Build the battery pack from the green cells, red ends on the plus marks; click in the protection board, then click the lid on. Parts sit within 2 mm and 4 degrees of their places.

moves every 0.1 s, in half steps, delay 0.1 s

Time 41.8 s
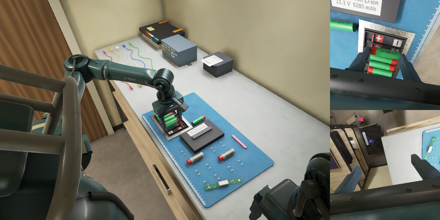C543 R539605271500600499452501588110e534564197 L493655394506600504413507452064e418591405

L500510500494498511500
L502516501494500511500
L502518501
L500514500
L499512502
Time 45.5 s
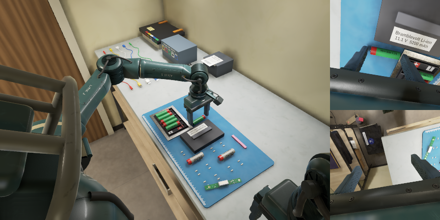C543 R539605271500600499452501588110e534564197 L521658400500600500417500444074e447591400

hold
hold
L500490500
L500476500
L500454500501500498500e494476498
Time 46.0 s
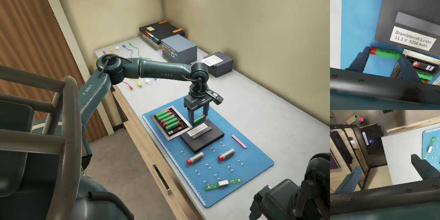C543 R539605271500600499452501588110e534564197 L521656400500600500417500444064e447591400

L498444499503500497500e490472498
L485450495503502497500e478474503
L469466487503504497500
L439484474501506496500
L416498463503508497500
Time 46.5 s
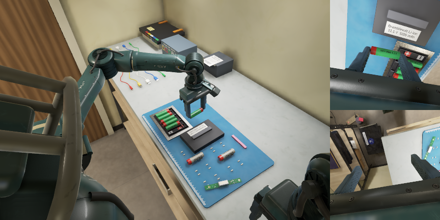C543 R539605271500600499452501588110e534564197 L517646398503600502416504445064e442585401

L406516460503510499500
L414528462503508499500
L440530472501506498500
L468522484501504498500
L489512494
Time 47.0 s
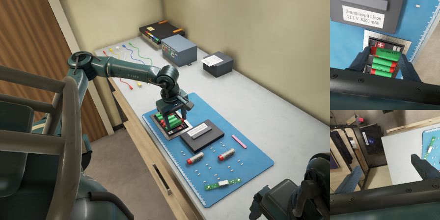C543 R539605271500600499452501588110e534564197 L497650389506600504413507452064e422588405

L496504499500500500500
L500500500
hold
L502502501
L500512500
L499522502
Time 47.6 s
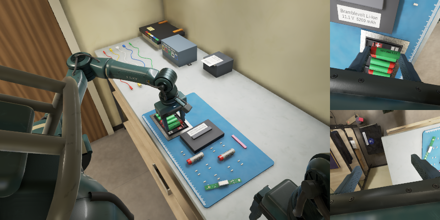C543 R539605271500600499452501588110e534564197 L496652389506600504413508452064e421589405

L498522499e500500500
L496514499
L497510497498500506500
L500510500494500511500
L502514501494500511500
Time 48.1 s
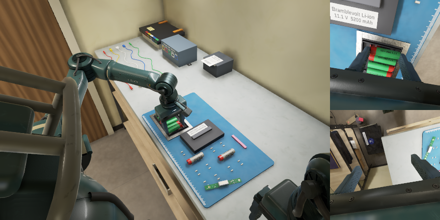C543 R539605271500600499452501588110e534564197 L496656389504600503413505452064e422589405

L502516501
L502516501499500502500
L500514500499500502500
hold
hold
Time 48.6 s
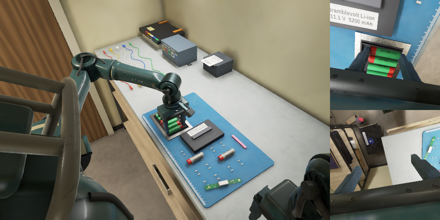C543 R539605271500600499452501588110e534564197 L496657389500600501412500452064e425589405

L499506502
L499502502500500500510
L499500502500500500507
L500500500
hold
L500498500
L500490500
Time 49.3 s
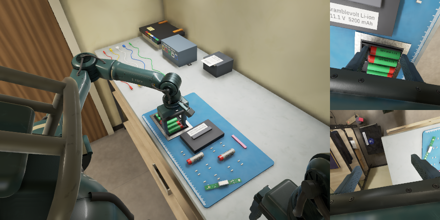C543 R539605271500600499452501588110e534564197 L496657389499600501412500452071e425589405

L503478499
L509464486500502500500
L517456470500504500469
L532464446500508500500
L544480425500510500500e563472485
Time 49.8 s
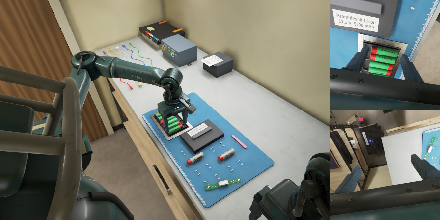C543 R539605271500600499452501588110e534564197 L498651386500600501412500453069e426587404

L554494411500512500500
L556498405500514500500
L556502405498514499500
L558500406498512499500
L558500406498512499500
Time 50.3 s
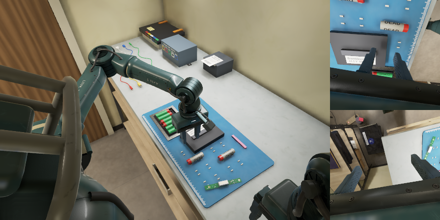C543 R539605271500600499452501588110e534564197 L511648364500600501407500463040e446582398

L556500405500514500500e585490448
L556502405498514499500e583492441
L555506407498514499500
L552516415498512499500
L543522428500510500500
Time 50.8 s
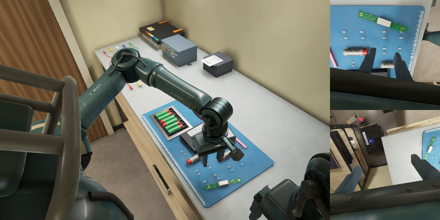C543 R539605271500600499452501588110e534564197 L526648340500600500403500474040e468581384

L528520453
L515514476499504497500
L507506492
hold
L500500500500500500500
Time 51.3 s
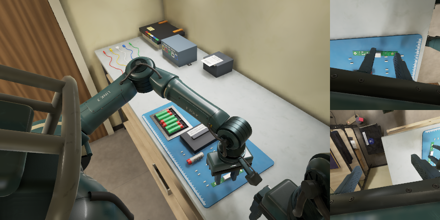C543 R539605271500600499452501588110e534564197 L533653329500600500402500479040e477584376

hold
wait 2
L503500503500496500500
L507500509500490500500
L513500517500480500500
L517502523500472500500
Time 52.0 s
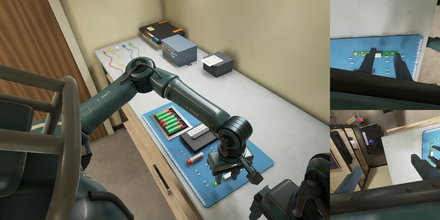C543 R539605271500600499452501588110e534564197 L534653329500600500403500476040e477584376

L518502526500470500500
L515502523500474500500
L511502517500484500500
L505502508500492500500
L503502503
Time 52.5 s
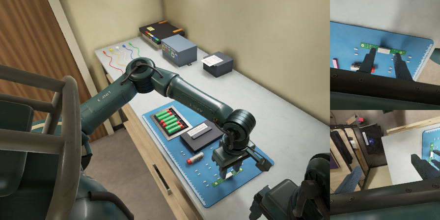C543 R539605271500600499452501588110e534564197 L538653335500600500410500456040e477585377

hold
hold
hold
L498514499
L498530499
L500534500
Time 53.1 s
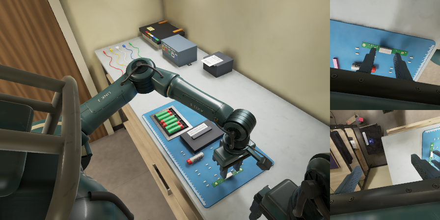C543 R539605271500600499452501588110e534564197 L538654335500600500411500455040e477585377

L500524500
L500514500
L500506500500498500478
L500502500
hold
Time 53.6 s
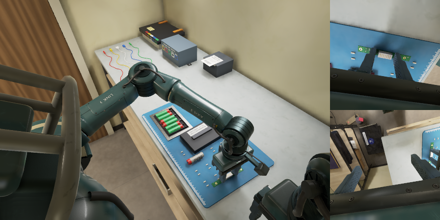C543 R539605271500600499452501588110e534564197 L538660335500600500411500455040e478588377

hold
hold
hold
hold
hold
L500498500
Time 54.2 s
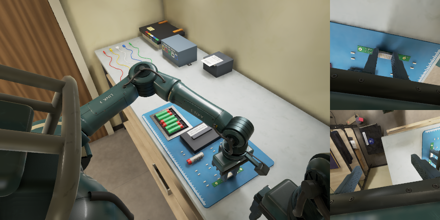C543 R539605271500600499452501588110e534564197 L538660335500600500411500454029e478588377

L500490500
L500476500
L500456500
L499444502e492466497
L493450512502494501500
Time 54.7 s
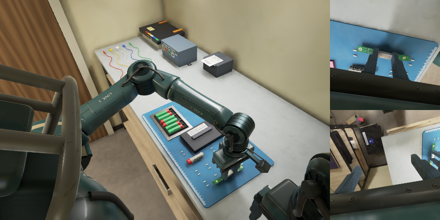C543 R539605271500600499452501588110e534564197 L538655335500600500411500454029e477586377

L485466529502482501500
L472484554500466500500
L462496576500452500500
L453500589500444500500
L451500595499438502500
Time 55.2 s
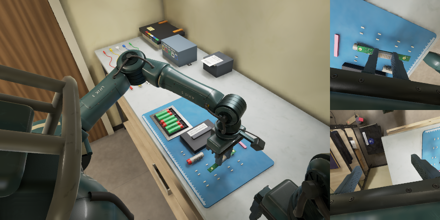C543 R539605271500600499452501588110e534564197 L533647345500600500423501436029e469580383

L450500597501438503500
L450500597502438501500e427494542
L448500596502438501500e424496538
L447500598500436500500e426500535
L449500599500438500500
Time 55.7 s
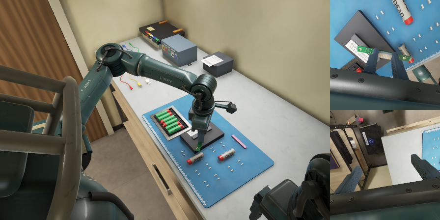C543 R539605271500600499452501588110e534564197 L519647370500600500469501405029e450579396

L450500597502438501500
L450502597502438501500
L451506595502438501500
L455518588500444500500
L463526572500454500500
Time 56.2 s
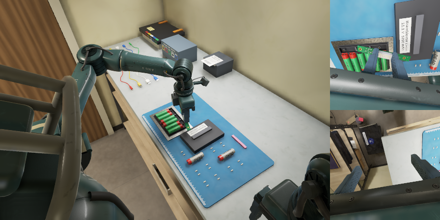C543 R539605271500600499452501588110e534564197 L506648395500600501525501403029e432582402

L474526548502470501500e477508504
L487518525502484501500
L497508509500494500500
hold
L500502500500500500500
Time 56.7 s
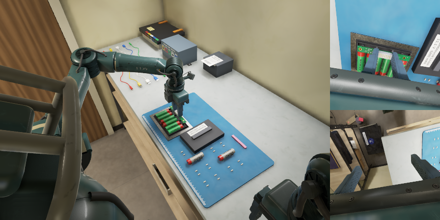C543 R539605271500600499452501588110e534564197 L500653406500600501548501412029e426585404

hold
hold
L498510499
L499518497
L498520499
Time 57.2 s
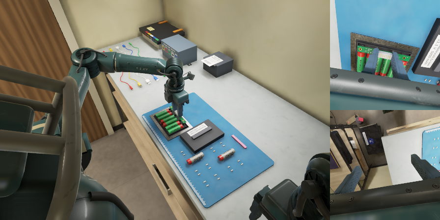C543 R539605271500600499452501588110e534564197 L500654406500600501548501412029e426585404

L500516500
L500522500
L500530500
L500528500
hold
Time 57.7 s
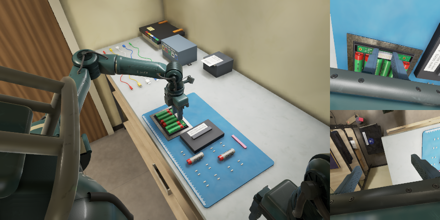C543 R539604271500600499452501588110e534564197 L499657406500600501548501413029e427586404

hold
hold
L500510500
L500496500
L500494500
L500494500
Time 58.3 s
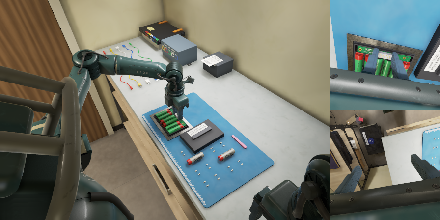C543 R539605271500600499452501588110e534564197 L499657406500600501548501413029e426587404

hold
hold
L500500500
L500504500500500500510
hold
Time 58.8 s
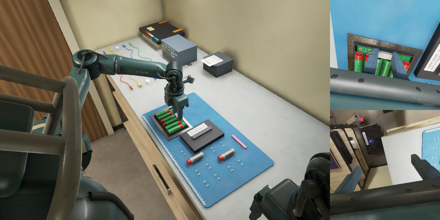C543 R539605271500600499452501588110e534564197 L499657406500600501548501413029e426586404

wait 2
L500500500
L500490500
L501480498
L510464489
L522456474500498500489
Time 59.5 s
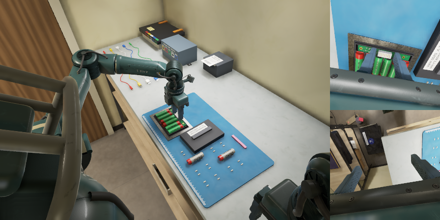C543 R539605271500600499452501588110e534564197 L499656406500600501548501412039e426586404

L541462451e541472487
L557478431497496501500e559476483
L565492419e574480478
L568502418500496500500
L562508423500496500500
